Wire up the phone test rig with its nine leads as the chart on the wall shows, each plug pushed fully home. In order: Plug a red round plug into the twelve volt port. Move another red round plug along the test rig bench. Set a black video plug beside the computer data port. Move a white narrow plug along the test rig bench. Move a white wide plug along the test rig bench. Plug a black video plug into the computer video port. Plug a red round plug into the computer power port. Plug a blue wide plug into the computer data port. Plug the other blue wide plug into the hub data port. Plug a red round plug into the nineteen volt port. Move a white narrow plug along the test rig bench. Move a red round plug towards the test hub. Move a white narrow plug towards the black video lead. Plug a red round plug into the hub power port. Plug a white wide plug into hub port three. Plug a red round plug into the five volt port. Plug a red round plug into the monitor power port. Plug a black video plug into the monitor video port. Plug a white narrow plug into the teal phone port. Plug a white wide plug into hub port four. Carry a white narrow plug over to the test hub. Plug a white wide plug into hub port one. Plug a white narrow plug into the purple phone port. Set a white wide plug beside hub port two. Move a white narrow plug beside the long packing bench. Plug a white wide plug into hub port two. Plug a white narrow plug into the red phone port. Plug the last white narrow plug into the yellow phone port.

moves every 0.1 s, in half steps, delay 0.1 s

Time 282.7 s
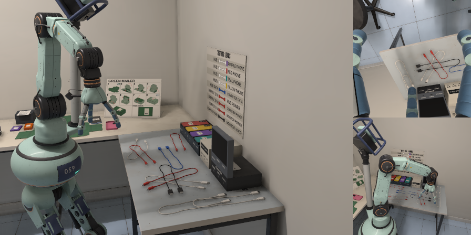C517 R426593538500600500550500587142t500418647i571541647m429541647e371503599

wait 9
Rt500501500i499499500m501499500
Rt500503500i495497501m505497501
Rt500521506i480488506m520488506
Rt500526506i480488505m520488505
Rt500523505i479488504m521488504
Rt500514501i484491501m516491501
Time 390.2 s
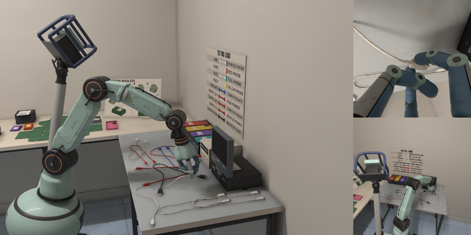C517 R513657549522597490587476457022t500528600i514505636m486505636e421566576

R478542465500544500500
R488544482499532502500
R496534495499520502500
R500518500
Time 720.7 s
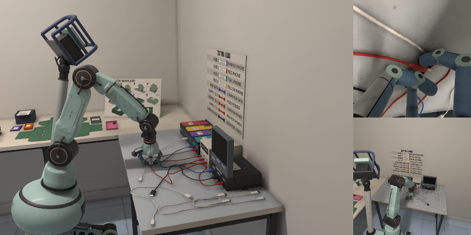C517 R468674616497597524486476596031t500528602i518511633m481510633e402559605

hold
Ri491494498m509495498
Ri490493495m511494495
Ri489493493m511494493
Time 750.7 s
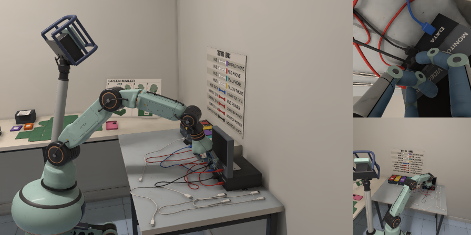C517 R537654572532594510590467528025t500528600i516506638m484506638e435582589

hold
hold
hold
R502498501500500503500
R503498502499502504500
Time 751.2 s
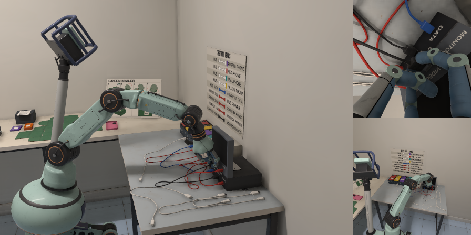C517 R537654572532594510590467528025t500528600i516506638m484506638e435582590

R508500503
R509500504500500500500
R506500502503500492500
R504500501504500483500
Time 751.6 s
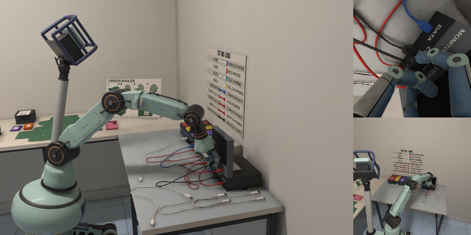C517 R539654572530595510591468527025t500528600i515506638m484506638e436584589

R504498501505500479500
R504500501504500481500
R503500500503500490500
R503500500501500496500
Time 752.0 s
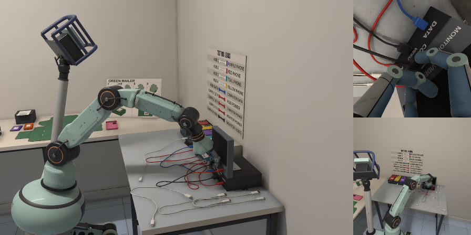C517 R539654573543590513586455526025t500528600i515504638m484505638e432579590

hold
hold
Rt500500502i490499501m510499501
Ri488498498m512498498
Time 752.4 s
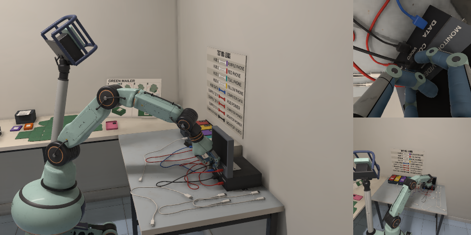C517 R539654572544589513585455526024t500528600i516504638m484505638e432579590

Rt500500499
hold
hold
Ri489501496
Rt500500501
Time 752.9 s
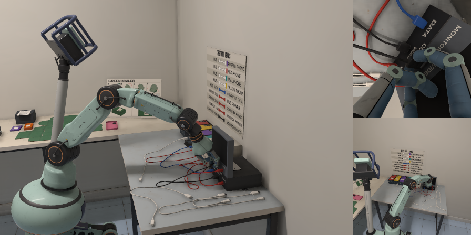C517 R540654572544589513585455526024t500528600i515502641m484503641e432579590

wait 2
R503498502506500499500
R506494502510500497500
R509496501516500499500
R509498501517500500500
